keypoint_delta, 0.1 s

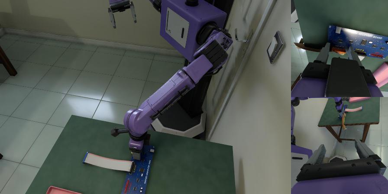R -103 480 918, 23 60 -76, -97 21 -13, 94. L -28 775 396, 0 100 0, -22 0 -98, 60. Camera 805, 0 74 67, 100 0 0

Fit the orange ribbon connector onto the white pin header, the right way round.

R500500500 L500496500500500500500500500
